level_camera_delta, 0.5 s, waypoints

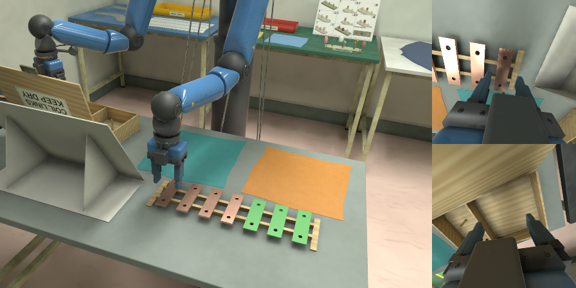R -532 527 1179, 0 100 0, -81 0 59, 94. L -102 613 825, 0 100 0, -94 0 33, 54. Base. Camera 672, 3 51 86, 100 -5 0

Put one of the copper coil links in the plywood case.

R500500500500500500500 L504534499 B500500500
